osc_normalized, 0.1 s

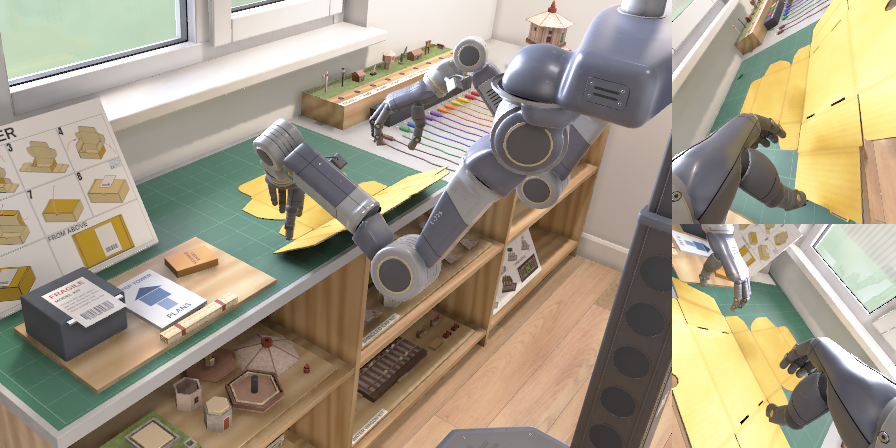R 487 -91 926, 7 5 -100, 84 54 8, 53, tips 15 13 124, 21 81 125, 4 81 125, -12 82 122, -28 84 109. L 532 184 826, -3 2 -100, -55 83 3, 80, tips 15 1 124, 22 -94 126, 4 -94 125, -12 -95 121, -28 -95 107. Base. Camera -292 1171 1572, 51 -70 -50, -78 -62 6

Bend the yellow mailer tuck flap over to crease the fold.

[0.141, 0.001, 0.024, 0.016, -0.025, -0.071, -0.11, 0.000, 0.000, 0.000, 0.000, 0.000, 0.000, 0.000, 0.000, 0.000, 0.000, 0.000, 0.000, 0.000, 0.000, 0.000, -0.027, 0.013, -0.016, -0.001, 0.000, 0.096, -0.67, 0.000, 0.000, 0.000, 0.000, 0.000, 0.000, 0.000, 0.000, 0.000, 0.000, 0.000, 0.000, 0.000, 0.000, 0.000, 0.000, 0.000, 0.000]
